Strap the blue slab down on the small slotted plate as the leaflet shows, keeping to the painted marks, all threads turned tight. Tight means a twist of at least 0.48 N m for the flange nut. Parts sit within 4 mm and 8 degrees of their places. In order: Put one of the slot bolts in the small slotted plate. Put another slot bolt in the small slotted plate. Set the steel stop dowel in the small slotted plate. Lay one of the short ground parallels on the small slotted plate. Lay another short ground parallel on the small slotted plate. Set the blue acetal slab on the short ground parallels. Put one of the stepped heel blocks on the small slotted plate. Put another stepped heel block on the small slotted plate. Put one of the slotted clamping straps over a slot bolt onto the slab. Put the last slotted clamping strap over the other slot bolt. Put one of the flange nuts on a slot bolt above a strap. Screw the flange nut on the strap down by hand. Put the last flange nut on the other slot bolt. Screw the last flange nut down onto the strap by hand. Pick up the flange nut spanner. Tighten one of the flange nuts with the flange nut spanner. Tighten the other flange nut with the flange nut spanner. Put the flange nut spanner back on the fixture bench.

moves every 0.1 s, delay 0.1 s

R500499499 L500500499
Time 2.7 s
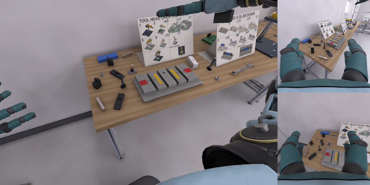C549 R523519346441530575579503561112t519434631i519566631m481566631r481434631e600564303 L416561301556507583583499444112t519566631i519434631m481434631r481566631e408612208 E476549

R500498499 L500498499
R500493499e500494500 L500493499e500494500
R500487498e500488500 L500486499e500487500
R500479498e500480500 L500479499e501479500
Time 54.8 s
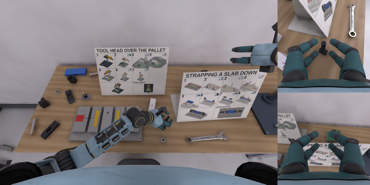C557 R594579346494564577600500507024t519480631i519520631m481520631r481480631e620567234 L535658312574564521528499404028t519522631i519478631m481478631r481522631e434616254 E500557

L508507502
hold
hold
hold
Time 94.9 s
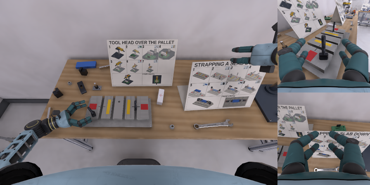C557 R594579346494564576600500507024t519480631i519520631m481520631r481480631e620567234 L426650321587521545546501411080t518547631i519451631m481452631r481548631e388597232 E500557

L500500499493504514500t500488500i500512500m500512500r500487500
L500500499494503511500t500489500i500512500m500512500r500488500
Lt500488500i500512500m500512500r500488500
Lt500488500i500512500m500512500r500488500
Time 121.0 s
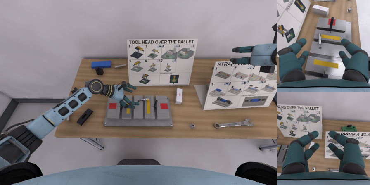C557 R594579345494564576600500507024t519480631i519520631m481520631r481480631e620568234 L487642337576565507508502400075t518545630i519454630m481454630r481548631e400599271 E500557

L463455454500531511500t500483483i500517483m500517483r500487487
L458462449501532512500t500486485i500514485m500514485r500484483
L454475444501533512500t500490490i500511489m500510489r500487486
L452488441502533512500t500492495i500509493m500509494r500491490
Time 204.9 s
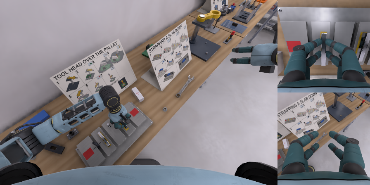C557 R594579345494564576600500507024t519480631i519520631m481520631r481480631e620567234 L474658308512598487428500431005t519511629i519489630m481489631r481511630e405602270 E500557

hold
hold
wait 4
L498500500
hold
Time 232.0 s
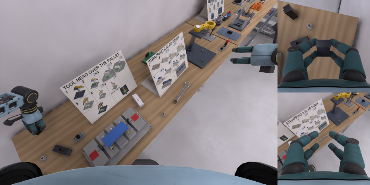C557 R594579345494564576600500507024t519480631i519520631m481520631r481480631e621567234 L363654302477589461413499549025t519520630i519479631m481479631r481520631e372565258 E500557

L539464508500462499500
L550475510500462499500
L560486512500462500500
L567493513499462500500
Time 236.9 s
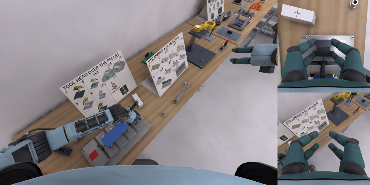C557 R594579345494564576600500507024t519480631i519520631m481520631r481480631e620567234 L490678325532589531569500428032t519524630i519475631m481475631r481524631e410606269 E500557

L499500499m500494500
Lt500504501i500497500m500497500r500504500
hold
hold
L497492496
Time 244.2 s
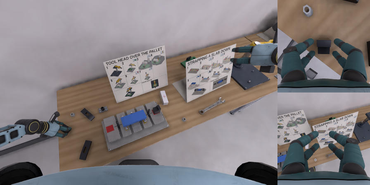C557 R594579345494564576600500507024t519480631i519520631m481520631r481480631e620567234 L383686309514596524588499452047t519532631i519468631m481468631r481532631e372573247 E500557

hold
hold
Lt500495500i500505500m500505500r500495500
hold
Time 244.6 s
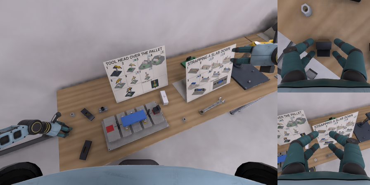C557 R594579345494564576600500507024t519480631i519520631m481520631r481480631e620567234 L383687309513596524588500452046t519531631i519469631m481469631r481531631e373575247 E500557

Lt500494500i500505500m500505500r500495500
Lt500494500i500505500m500506500r500495500
Lt500494500i500505500m500506500r500495500
Lt500494500i500505500m500506500r500495500
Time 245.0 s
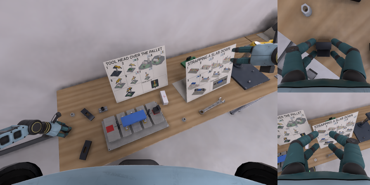C557 R594579345494564576600500507024t519480631i519520631m481520631r481480631e620567234 L383687309513596524588500452032t519523631i519475631m481476631r481525631e373575247 E500557

Lt500494500i500505500m500503500r500495500
Lt500499499i500500501m500501499r500495500
Lt500494498i500507498m500509497r500494498
Lt500484494i500523491m500525491r500480492
Lt500475489i500536482m500537482r500467483
Lt500473487i500538479m500540478r500463480
hold
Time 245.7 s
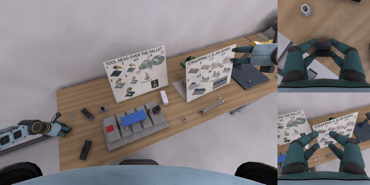C557 R594579345494564576600500507024t519480631i519520631m481520631r481480631e620567234 L383687309513596524588500452025t519520631i519478631m481479631r481520631e373575247 E500557

hold
L500491500
L500483500500501500500
L503471500500505500500
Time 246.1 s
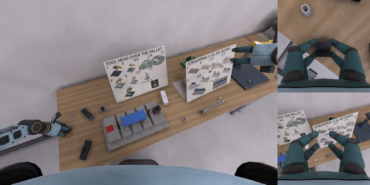C557 R594579345494564576600500507024t519480631i519520631m481520631r481480631e621567234 L383686309513596524588500452025t519520631i519478631m481479631r481520631e373573247 E500557

L506465499500511500500
L513468499501521500500
L518478500501529500500
L522487500500534499500
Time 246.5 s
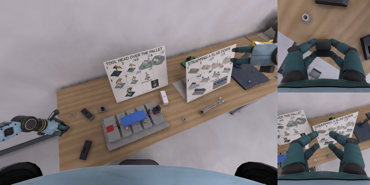C557 R594579345494564576600500507024t519480631i519520631m481520631r481480631e620567234 L386676309517596521578500437025t519520631i519478631m481479631r481520631e370566247 E500557

L523492501500537499500
L523494500500538499500
L523495501500538500500
L523495500500538500500
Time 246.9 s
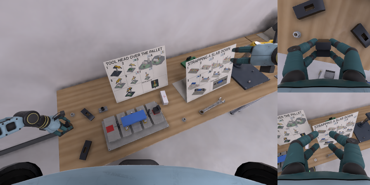C557 R594579345494564576600500507024t519480631i519520631m481520631r481480631e621567234 L394675309525596512545500411025t519520631i519478631m481479631r481520631e371568248 E500557

L524495500500538500500
L524495501500538499500
L524495501500537499500
L524495501500537500500
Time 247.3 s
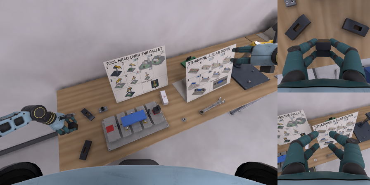C557 R594579345494564576600500507024t519480631i519520631m481520631r481480631e620567234 L402674309527596500504499400025t519520630i519478631m481479631r481520631e373573250 E500557

L524495500501537500500
L525495500501538500500e508513514
L524495500500538500500e508511515
L524495500500538500500
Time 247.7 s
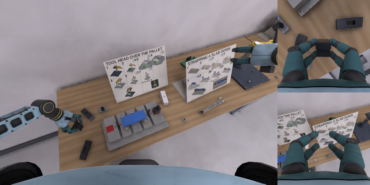C557 R594579345494564576600500507024t519480631i519520631m481520631r481480631e620567234 L409673309525596490462500407025t519520630i519478631m481479631r481520631e375577254 E500557

L524495500500537500500
L524495501500537500500
L525495500500537500500
L525495500500538499500
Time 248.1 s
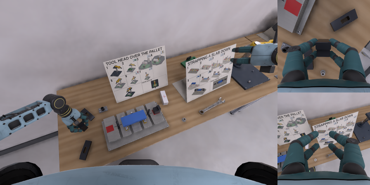C557 R594579345494564576600500507024t519480631i519520631m481520631r481480631e620567234 L417672309518596480428499431025t519520630i519478631m481479631r481520631e378581259 E500557

L525495500500538499500
L525495500500538500500
L525496500500537500500
L524496499500537500500
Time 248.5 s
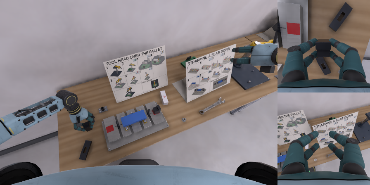C557 R594579345494564576600500507024t519480631i519520631m481520631r481480631e620567234 L425671309509596474405500467025t519520630i519478631m481479631r481520631e383585264 E500557

L524495500500537500500
L525495499500538500500
L525495499500538500500t500475489i500538478r500464479
L525495499500538500500
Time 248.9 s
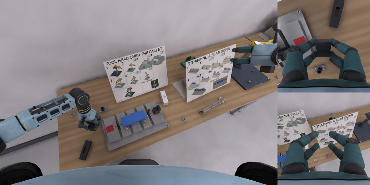C557 R594579345494564576600500507024t519480631i519520631m481520631r481480631e620567234 L432670309497596473400500509025t519520631i519478631m481479631r481520631e388588269 E500557

L524495499500537500500
L525495499500537500500
L525495499500537499500
L525495499500538499500
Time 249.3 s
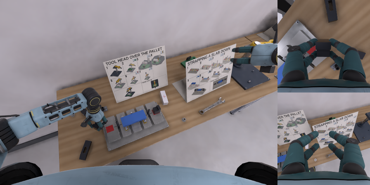C557 R594579345494564576600500507024t519480631i519520631m481520631r481480631e620567234 L440669308486596476413500550025t519520631i519478631m481479631r481520631e393590274 E500557

L524495499500538500500
L524495499500537500500
L524496498500536500500
L522501498500533499500
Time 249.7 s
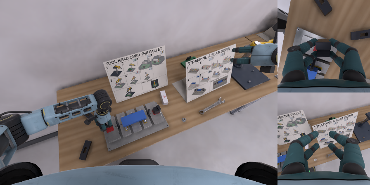C557 R594579345494564576600500507024t519480631i519520631m481520631r481480631e620567234 L448668308478596484441500581025t519520631i519478631m481479631r481520631e398592279 E500557

L518508498500529499500
L512515498501520499500
L506518499
L502513499
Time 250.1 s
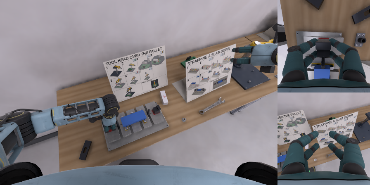C557 R594579345494564576600500507024t519480631i519520631m481520631r481480631e620567234 L452672308475596490465500594025t519520631i519478631m481479631r481520631e402593280 E500557

L500507499500501500500
hold
hold
hold
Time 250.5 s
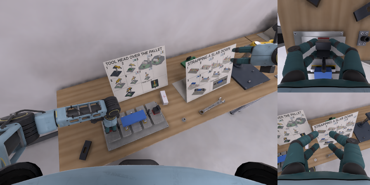C557 R594579345494564576600500507024t519480631i519520631m481520631r481480631e620567234 L453674308475596490466500594025t519520631i519478631m481479631r481520631e403594280 E500557

L499502499
L498506499501499500500e501499502
L498509499
L499510499t500481493i500530486m500531486r500471486
Lt500493498i500511497m500511497r500490497
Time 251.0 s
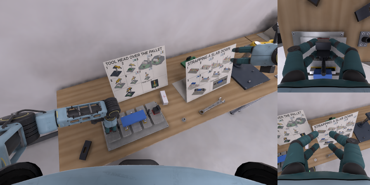C557 R594579345494564576600500507024t519480631i519520631m481520631r481480631e620567234 L452677308474596491465500594025t519520631i519478631m481478631r481520631e403594281 E500557

Lt500501500i500499500m500499500r500501500
L500500499t500503500i500497500m500497500r500503500
Lt500504500i500495500m500495500r500504500
Lt500508500i500492500m500492500r500508500
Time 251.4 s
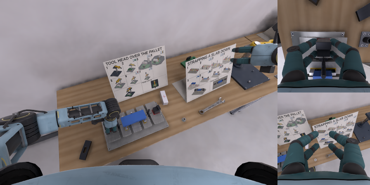C557 R594579345494564576600500507024t519480631i519520631m481520631r481480631e620567234 L452678309475596491465499594032t519524631i519475631m481475631r481524631e404594281 E500557

Li500495500m500494500
L499500499m500497500
Lt500501500r500502500
hold
hold
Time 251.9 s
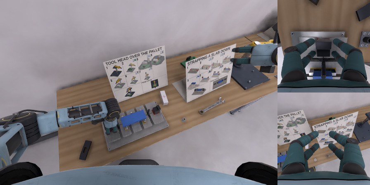C557 R594579345494564576600500507024t519480631i519520631m481520631r481480631e620567234 L452678309475596491465499594043t519530631i519470631m481470631r481530631e404594281 E500557

L501492500
L503483501
L507471502
L508462503t500504500i500496500m500496500r500504500
L506458505501496499500
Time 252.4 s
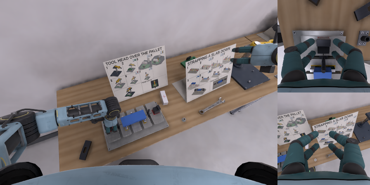C557 R594579345494564576600500507024t519480631i519520631m481520631r481480631e620567234 L454672309475596491465499594043t519530631i519470631m481470631r481530631e403593282 E500557

L501459507501489499500
L491472511501480498500i500498500
L481488512501472497500
L473500513502466496500
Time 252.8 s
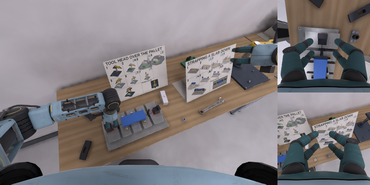C557 R594579345494564576600500507024t519480631i519520631m481520631r481480631e620567234 L454660312478597489453499588051t519534631i519467631m481466631r481533631e399590282 E500557

L470505513503464496500
L470506514504463497500
L470507513504463497500
L470507514504463498500
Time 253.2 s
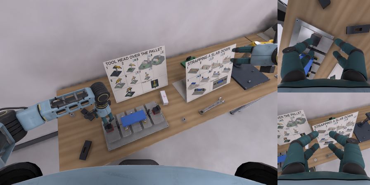C557 R594579345494564576600500507024t519480631i519520631m481520631r481480631e620567234 L445662316487598485422499562051t519534631i519466631m481466631r481534631e394589278 E500557

L470507513504463498500
L470506513505464498500
L469507513505464498500
L470507513505464499500
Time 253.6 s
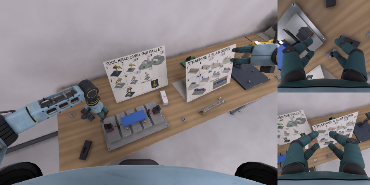C557 R594579345494564576600500507024t519480631i519520631m481520631r481480631e620567234 L436664321496599486403500525051t519534631i519466631m481466631r481534631e389587273 E500557

L470507513505463500500
L470506513505463500500
L471506513505463501500
L471507513505463501500
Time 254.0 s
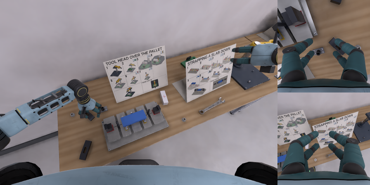C557 R594579345494564576600500507024t519480631i519520631m481520631r481480631e620567234 L427667326501600490401500484051t519534631i519466631m481466631r481534631e387587270 E500557

L471507512505463502500
L471507513505464502500
L471507512504464503500
L474511511504468502500
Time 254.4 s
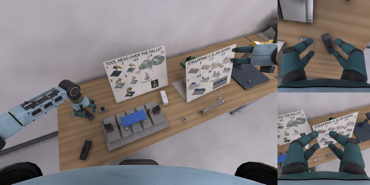C557 R594579345494564576600500507024t519480631i519520631m481520631r481480631e620567234 L418669331502600496416500445051t519534631i519466631m481466631r481534631e386587268 E500557

L478515509503472502500
L486520506503481502500
L492520503
L497515501501496501500
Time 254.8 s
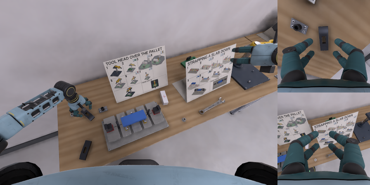C557 R594579345494564576600500507024t519480631i519520631m481520631r481480631e620567234 L411674334501600500436500423051t519534631i519466631m481466631r481534631e388589268 E500557

hold
hold
hold
hold
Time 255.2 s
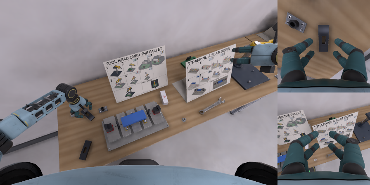C557 R594579345494564576600500507024t519480631i519520631m481520631r481480631e620567234 L411677334500600500437500422051t519534631i519466631m481466631r481534631e388590268 E500557

L499505500
L498512501
L497521502
L497527502
L497529501
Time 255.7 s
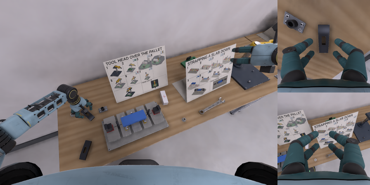C557 R594579345494564576600500507024t519480631i519520631m481520631r481480631e620567234 L410682335500600500437500422051t519534631i519466631m481466631r481534631e391592270 E500557

L498527500
L499522499
L500517499
L500510499
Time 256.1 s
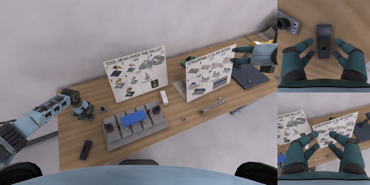C557 R594579345494564576600500507024t519480631i519520631m481520631r481480631e620567234 L409690335501600500437500422051t519534631i519466631m481466631r481534631e396596271 E500557

hold
hold
Lt500495500i500505500m500505500r500495500
hold
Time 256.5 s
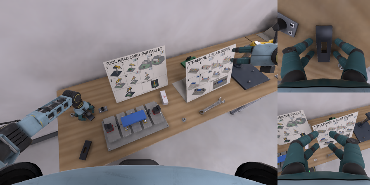C557 R594579345494564576600500507024t519480631i519520631m481520631r481480631e620567234 L410692336500600500437500422051t519534631i519466631m481466631r481533631e397596272 E500557

Lt500495500i500505500m500505500r500495500
Lt500495500i500505500m500505500r500495500
Lt500495500i500505500m500506500r500495500
Lt500495500i500505500m500506500r500495500
